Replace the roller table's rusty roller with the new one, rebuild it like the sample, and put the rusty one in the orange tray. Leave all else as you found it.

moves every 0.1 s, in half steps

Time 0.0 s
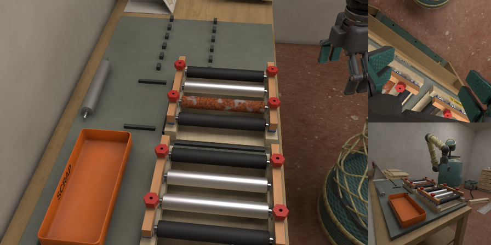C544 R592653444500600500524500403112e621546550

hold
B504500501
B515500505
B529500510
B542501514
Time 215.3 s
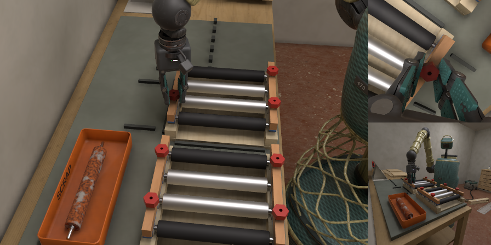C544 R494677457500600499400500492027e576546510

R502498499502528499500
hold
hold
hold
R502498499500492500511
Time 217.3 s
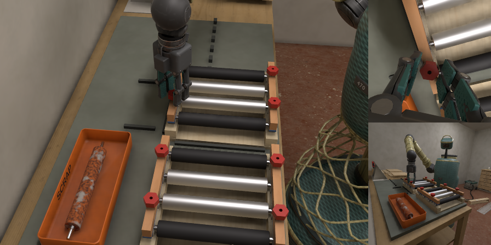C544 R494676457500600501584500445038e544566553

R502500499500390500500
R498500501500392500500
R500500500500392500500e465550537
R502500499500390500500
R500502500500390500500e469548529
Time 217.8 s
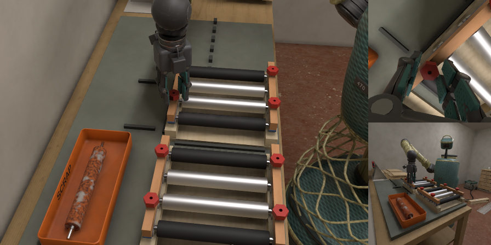C544 R494676457500600501589500545038e534579564

R500500500500392500500
R500500500500392500500e473546524
R500500500500390500500
R500502500500392500500e478542521
R502500499500396500500
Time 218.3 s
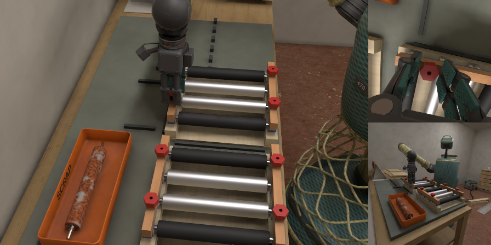C544 R494677457500600500508500600038e527591570

R502500499500406500500e483534514
R500500497500420500500
R500500500500444500500
R500500500500470500462
R502498499500492500500
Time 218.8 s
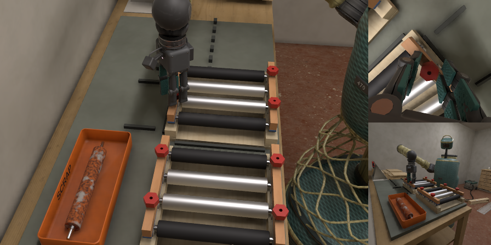C544 R494677457500600500455500589034e524597572

R502498499500508500500
R500500500500526500500e503496500
R500500500500544500500
R500500500500568500500e510480493
R502500499500590500500
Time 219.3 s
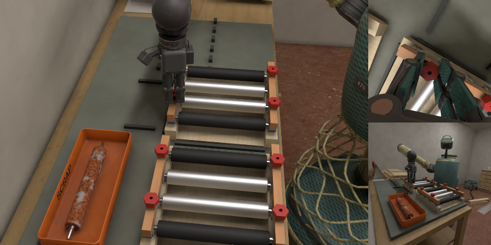C544 R494677457500600500496500600027e525594571

R502500499500600500500e518464485
R502500499500600500500
R502500499500600500500e520464483
R502500499500602500500
R502500499500602500500e522460479
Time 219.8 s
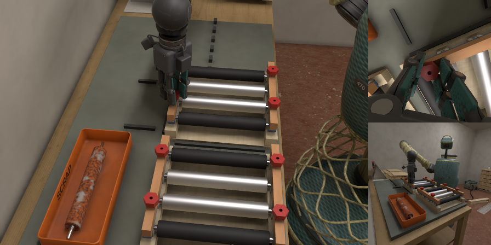C544 R494677457500600501579500561027e531584566

R500500497500600500500
R500500497499602498500e526460474
R500500497499602498500
R500500497500600500500e531458471
R500500497500600500500
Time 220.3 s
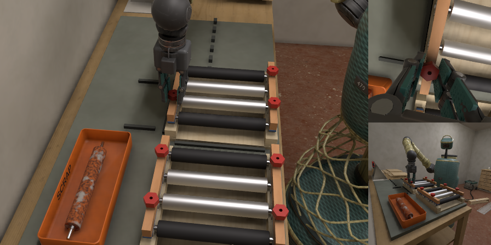C544 R494677457500600501595500470027e538572559

R500500497499602498500
R500500497499602498500e535458463
R500500497500600500500
R500500497500598500500e539460455
R500500497500590500500
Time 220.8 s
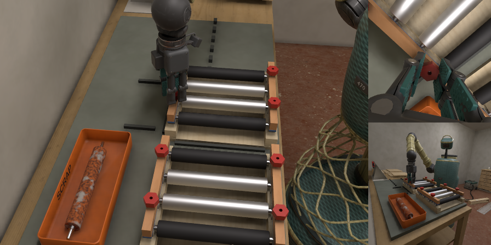C544 R494677457500600500531500405027e549560547

R500500497499578498500
R500500497500572500500
R500500497500570500500e531476461
R500500497500570500500
R500500497500572500500
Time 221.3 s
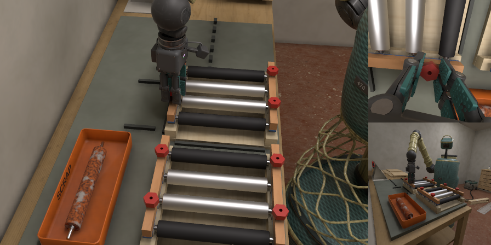C544 R494677457501600500463500407027e558553536

R500500497500572500500
R500502497500570500500e534482454
R500502497500570500500
R500502497500570500500
R500502497500554500500
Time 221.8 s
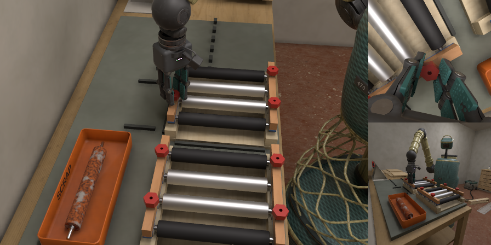C544 R494676457500600499415500447027e568548522

R500502497500536500500e516496474
R500502497500528500500
R500500500500494500500
hold
hold
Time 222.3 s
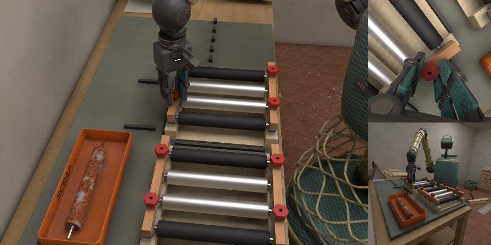C544 R494676457500600499411500454027e570548520

hold
hold
R500500500500496500515
hold
hold
hold
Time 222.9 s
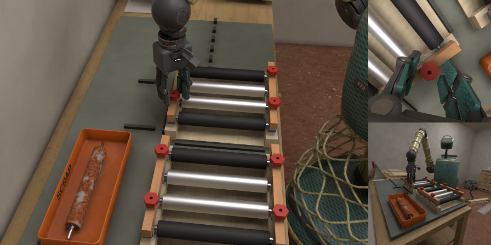C544 R494677457500600499412500453042e569548520

R502498499
R502486499
R502470499
R503446500
R509428499500500500540
